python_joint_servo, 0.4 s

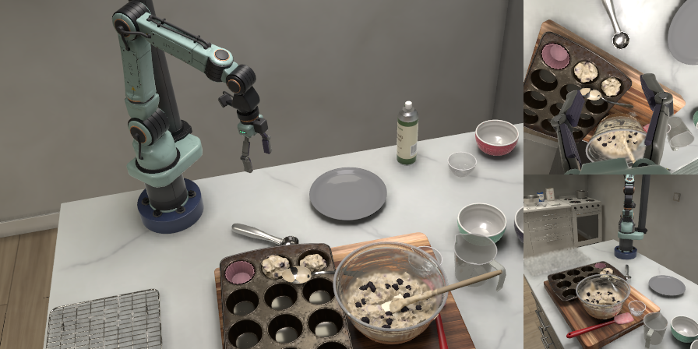R joints -5 2 1 112 0 63 4, 309 31 298, 7 0 -100, -3 100 0, 60. Camera 1096 -812 1266, -51 55 -66, 79 60 -11
arm.servo_j([-0.092, 0.027, 0.009, 1.956, 0.005, 1.091, 0.065])
arm.gripper.move(0.060)

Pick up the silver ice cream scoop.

arm.servo_j([-0.118, 0.129, 0.034, 2.357, 0.020, 0.477, 0.067])
